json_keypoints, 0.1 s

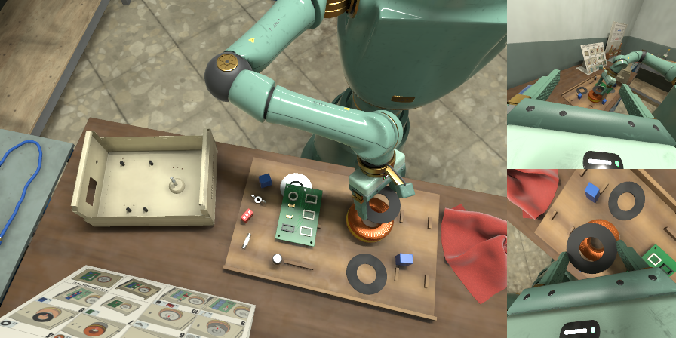R 478 -100 119, 25 26 -93, 71 -71 -1, 88. L 403 242 403, 48 -87 -13, -87 -48 -6, 110. Camera 755 -316 892, -39 -8 -92, -9 99 -4
{"right": {"points": [447.6, -131.4, 230.7, 439.4, -61.4, 119.6, 515.6, -137.9, 118.3]}, "left": {"points": [345.3, 345.9, 419.1, 346.6, 210.9, 399.6, 460.3, 273.4, 407.4]}}

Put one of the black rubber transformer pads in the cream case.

{"right": {"points": [440.7, -195.3, 245.1, 439.5, -128.3, 133.1, 504.6, -207.5, 131.9]}, "left": {"points": [345.1, 345.8, 419.3, 346.5, 210.7, 399.6, 460.1, 273.3, 407.5]}}
